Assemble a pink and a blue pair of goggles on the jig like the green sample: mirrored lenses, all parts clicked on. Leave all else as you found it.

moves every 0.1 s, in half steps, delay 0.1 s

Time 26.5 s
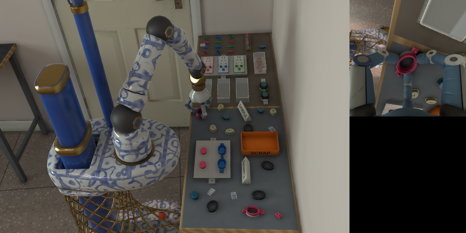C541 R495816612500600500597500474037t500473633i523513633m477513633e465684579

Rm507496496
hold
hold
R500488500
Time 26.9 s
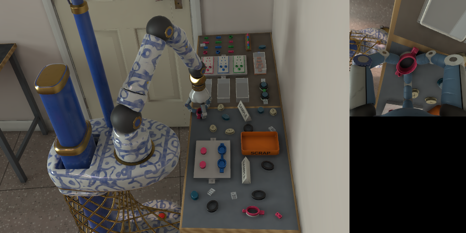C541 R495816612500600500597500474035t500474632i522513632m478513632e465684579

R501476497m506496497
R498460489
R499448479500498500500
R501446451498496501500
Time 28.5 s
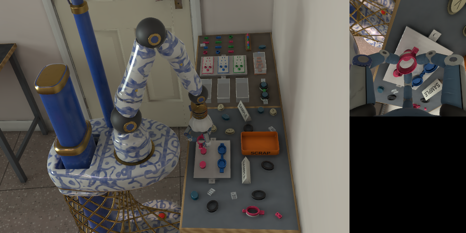C541 R495801545500600501599500486035t500474632i522513632m478513632e462664536

R502508417497494499500
R502512441497496499500
R500512461498498501500
R500506481
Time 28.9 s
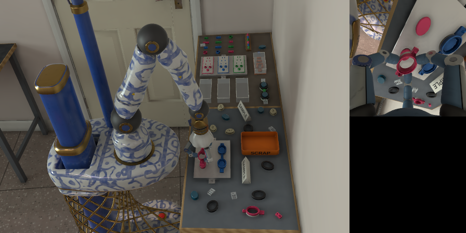C541 R495803529500600501599500490035t500474632i522513632m478513632e465665529

hold
hold
hold
R500506504
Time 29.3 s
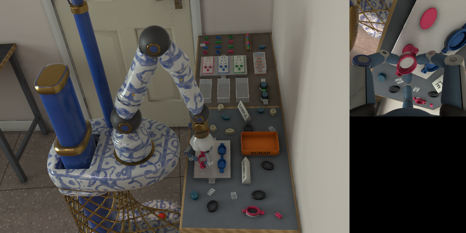C541 R495804527500600500600500490035t500474632i522513632m478513632e465665529

R500514507
R499518510
R498518508501500502500
R499518505
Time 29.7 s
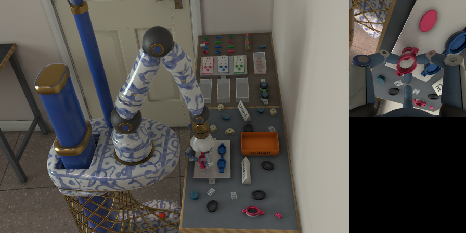C541 R495807529499600500600501490035t500474632i522513632m478513632e469667530

R499516503
R501512502
R500510500
R500508500
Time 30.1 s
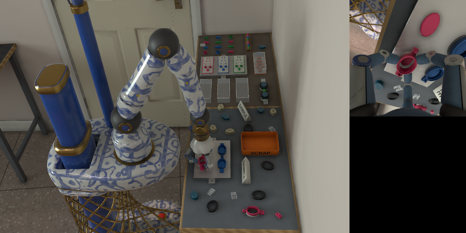C541 R495810530499600500599501490035t500474632i522513632m478513632e472669530

R500508500
R500508500
R500510500
R500508500
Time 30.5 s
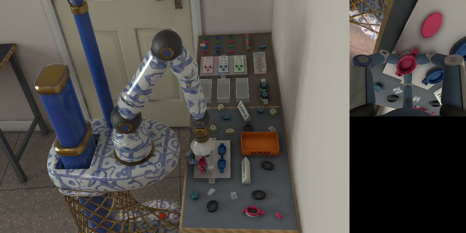C541 R495812530499600500599501490035t500474632i522513632m478513632e474671529

R500504500t500504498i496497498m504497498
Rt500501499i498499499m502499499
Rt500499500i501500500m499500500
Rt500499500i501501500m499501500
Rt500498500i502501500m498501500
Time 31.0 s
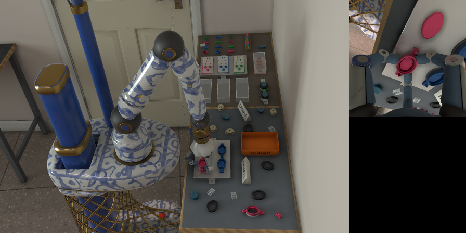C541 R495813530499600500599501490039t500472632i523514632m476514632e475671529

Rt500498500i502501500m498501500
Rt500497500i503501500m497501500
Ri502501500m498501500
Ri502501500
hold
Rm499500500
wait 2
R500490500
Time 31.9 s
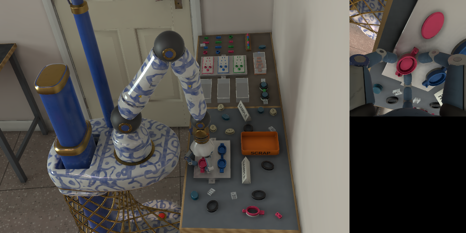C541 R495813530499600500599501490045t500469632i527515632m473515632e476671529

R502476499500502500500t500499500i501501500
R507462491500506500500
R514454477500510500500
R532456455500516500500
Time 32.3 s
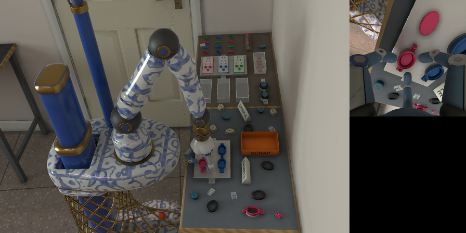C541 R496807528499600501599501487047t500469632i527516632m473515632e468667528

R547466435500520500500
R558482421498522501500
R561494415498522501500
R562500414499522498500
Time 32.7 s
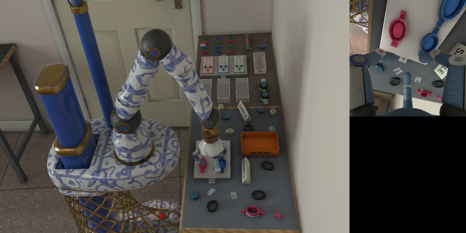C541 R506801513499600501596502472047t500468632i528516632m473515632e469668522

R561500412499522498500
R561500412499522498500
R562500414499522498500
R562502414499522498500
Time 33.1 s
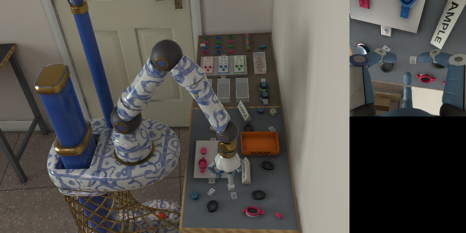C541 R520801494499600501590501456047t500468632i528516632m473515632e477674514

R561504415497522499500
R554510423497520499500
R547516435499520498500
R533518454499518498500
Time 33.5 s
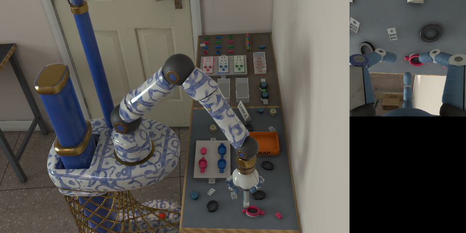C541 R532802476499600501582501442047t500468632i528516632m473515632e485683506

R520516472498514497500
R511508487
R502502496
hold
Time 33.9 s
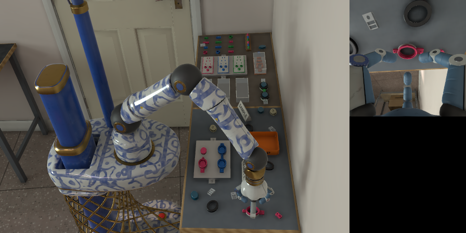C541 R536805470500600500577500436047t500468632i528516632m473515632e488686504

R501500502500500500500
hold
hold
R498508504
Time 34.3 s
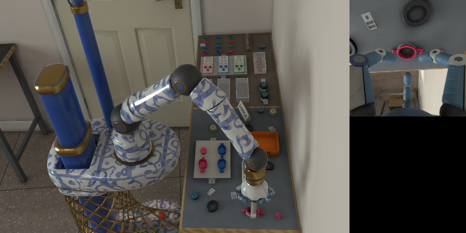C541 R536805470500600500577500436047t500468632i528516632m473515632e488686504

R500520507500502500500
R502528508
R502532508
R500530504
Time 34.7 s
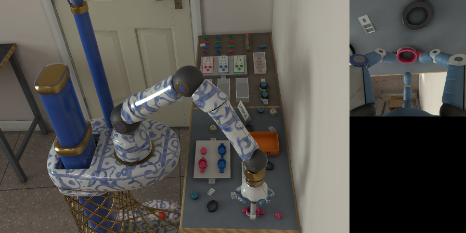C541 R536810472500600500576500435047t500468632i528516632m473515632e490689504

R499526503
R498520501
R500512500
R500506500
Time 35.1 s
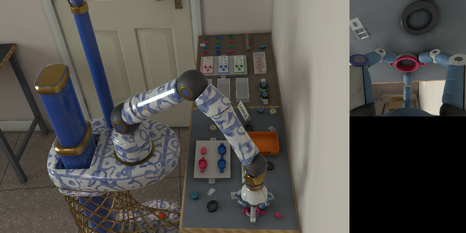C541 R536815472500600500576500435047t500468632i528516632m473515632e492692503

hold
hold
Rt500504500i496497500m504498500
hold
Ri496498500m504498500
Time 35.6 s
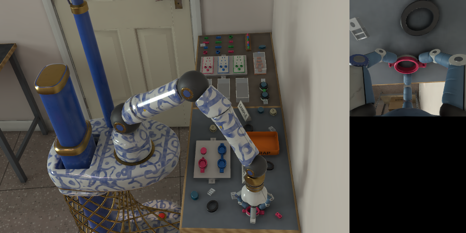C541 R537816472500600500576500435046t500469632i527516632m474515632e492692503

Rt500505500i496498500m504498500
Rt500501500i498499500m500499500
Rt500502499i498499499m502498499
Rt500503498i496497497m505497497
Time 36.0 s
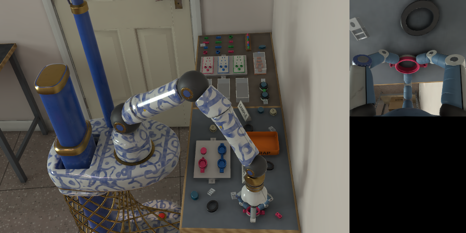C541 R537816472500600500576500435038t500473633i523513633m477514633e492692503

Rt500504498
Rt500504498i495497498m506497497
hold
Rt500504499i496498499m505496498
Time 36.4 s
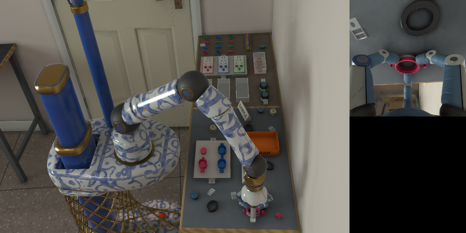C541 R537816472500600500576500435036t500474632i522512631m478513632e492692503

hold
hold
R500488500
R498476501
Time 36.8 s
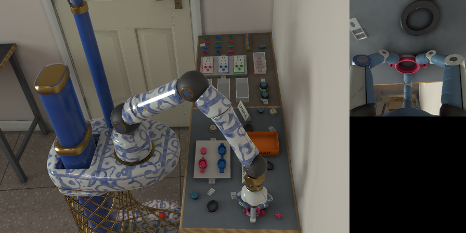C541 R537816472500600500576500435036t500474632i522512632m478513632e492692503

R495460508500492500500
R492450514500484500500
R485452530500474500500
R479460543500468500500
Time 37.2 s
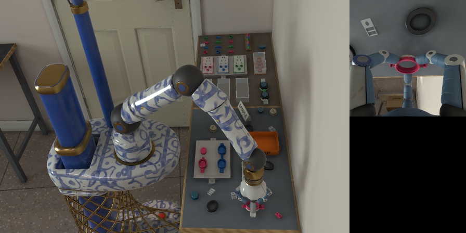C541 R536808474500600500580500440036t500474632i522512632m478513632e488686505

R473472551501464502500
R471482557501464502500
R471492557500464500500t500505498i494498498m506496497
R469496558500464500500
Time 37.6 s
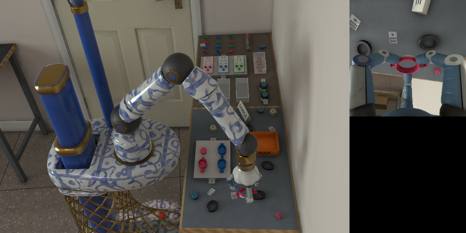C541 R530801486500600500594500466036t500474632i522513632m478513632e480677511

R469498558501464502500m506495497
R470500560501464502500
R472500559501466502500
R470500560500466500500
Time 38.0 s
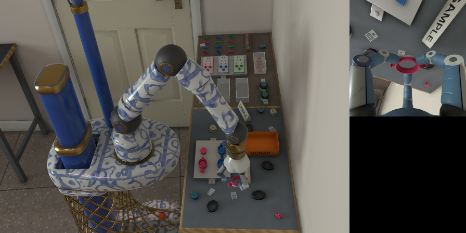C541 R523801499500600500600500493036t500474633i521513632m477513632e476673516

R469500558500464500500
R469498558501464502500
R469498558501464502500
R469500558501466502500
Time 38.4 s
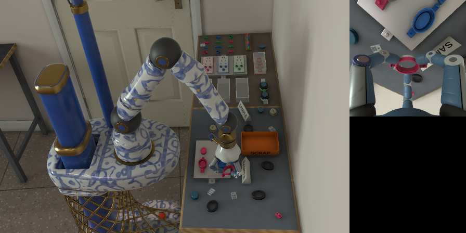C541 R516801512500600500598500520036t500474633i521513632m477513632e472669520

R471500557500466500500
R471500557500464500500
R470500560501464502500
R469500558503466501500
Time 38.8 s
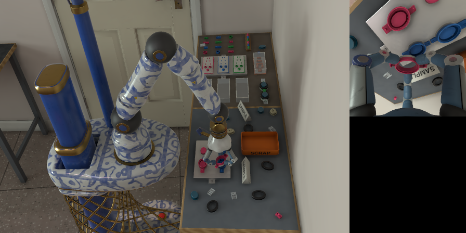C541 R511801524500600499590500543036t500474633i521513632m477513632e469668524

R469500558503464501500
R469502558500464500500
R469506558500464500500
R471508557501466502500
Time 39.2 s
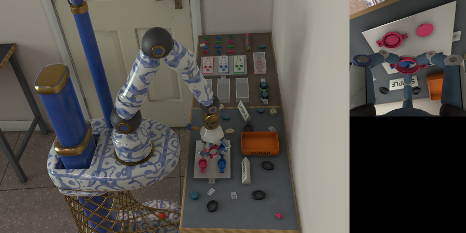C541 R503801538500600499574500568036t500474633i521513632m477513632e467666530

R478510546501472502500
R484512531500478500500
R490508515
R496502505
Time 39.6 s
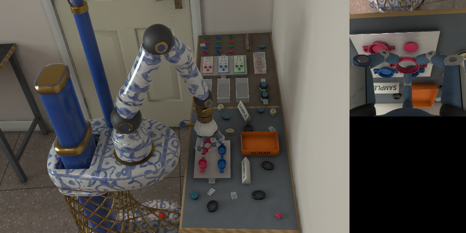C541 R499804547500600499559501581036t500474633i521513632m477513632e468667534

R500498500503500501500
hold
hold
R495506503498500501500
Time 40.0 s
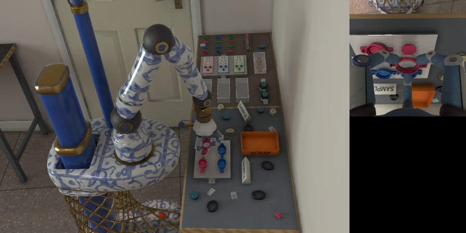C541 R499804547500600500559500581036t500474633i521513632m477513632e468667533

R487514505498498501500
R484518505498498501500i496497498
R486520504
R490520503
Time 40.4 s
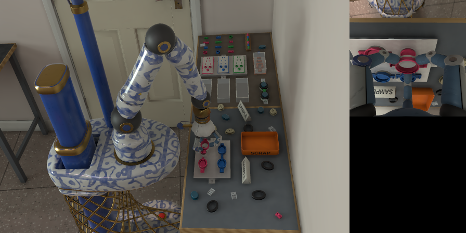C541 R496806548499600499558501582036t500474633i521513632m477513632e469668535

R494518501
R496512500
R500508500
R500508500
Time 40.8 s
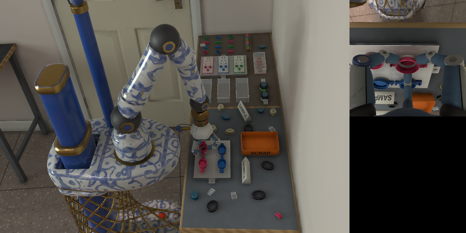C541 R495810549499600499558501582036t500474633i522513632m477513632e472670538

R500510500498498501500
R500510500
R500508500
R500506500
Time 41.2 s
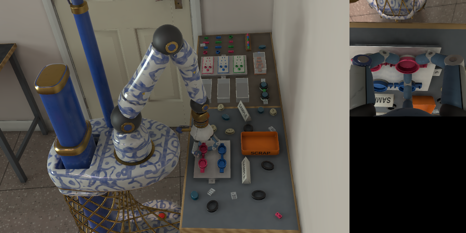C541 R495812549499600498557502582036t500474633i522513632m477513632e475672539

R500504500t500504498i496498499m505497498
Rt500501499i499499499m502499499
Rt500499500i501500500m499500500
Rt500499500i501501500m499500500
Rt500498500i502501500m498501500
Rt500497500i502501500m498501500
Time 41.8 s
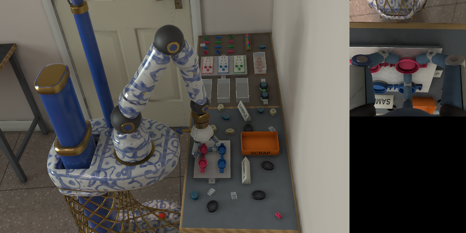C541 R495813549499600498557502582038t500472633i523513632m476514632e475672540

Rt500496500i503502500m497502500
R500500500m498501500
Rt500499500
Ri501501500
hold
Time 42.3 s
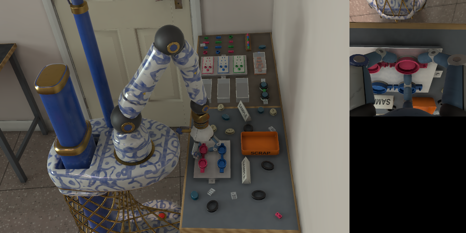C541 R495813549499600498557502582046t500469633i526516632m474515632e475672540

hold
R500490500
R502478499
R507464491498494501500
R515456482497484502500t500502500i498498500m502499500
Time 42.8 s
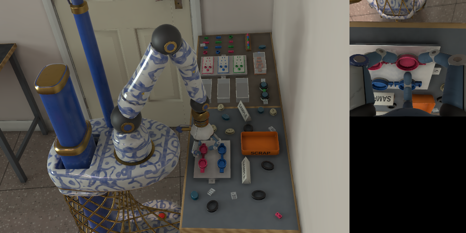C541 R495810549499600498557502582046t500469633i526516632m474515632e473671538

R531458463493476504500t500507500i493496500m507496500
R548466443491470505500t500510500i491495500m509495500
R557482431490468506500t500505500i496498500m504498500
R561492426489468504500t500503500i496497500m504498500
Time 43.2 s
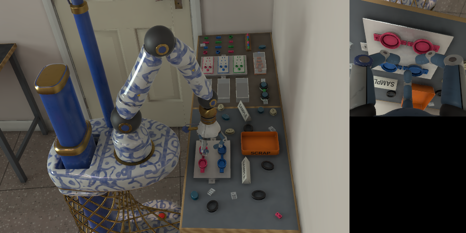C541 R505801537496600492537509593029t500477633i519512632m480511633e470668529

R561498426489470502500t500502500
R561500426489468502500
R561502426488468500500t500500499i498499499m502498499
R562502425488468500500t500502498i495497497m506497497e528518488
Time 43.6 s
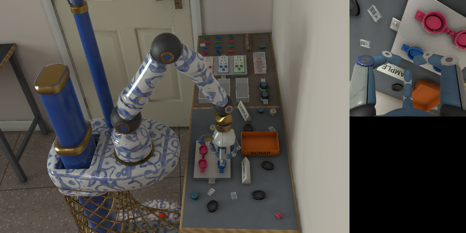C541 R516801522497599484516516597025t500479633i518510632m482510633e474670525

R562500425488468500500t500500499i499500500m501499500e525518487
R562500425487468498500t500502500i497499499m502499499e524520481
R561502424487468498500t500500502i502502502m497502502
R561500426486468497500
